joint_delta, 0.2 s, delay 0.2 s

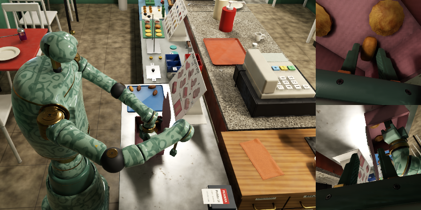R joints 94 43 -82 71 149 -99 -28, 566 -205 1063, -7 57 -82, -99 4 11, 35. L joints 59 -4 -65 69 90 -120 -51, 461 -56 847, -6 -4 -100, 45 -89 1, 32. Torso joints 340. Base. Camera 384 -1093 2045, 9 75 -66, 99 -10 3

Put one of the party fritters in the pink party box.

L570532504580648392617500 B500500500
